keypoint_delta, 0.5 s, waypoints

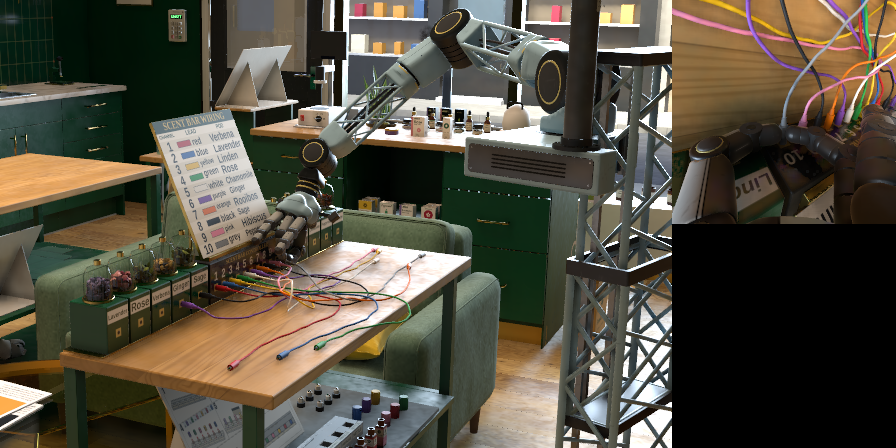R -118 650 2457, -29 85 -45, -30 -52 -80, 3, tips 0 -15 158, 30 108 170, 0 12 160, -30 118 162. Base. Camera 1569, 0 22 98, 100 -2 0

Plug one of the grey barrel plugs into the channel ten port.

R491498503504500496505505504t500517489i500500500m500475482r500494505 B500500500
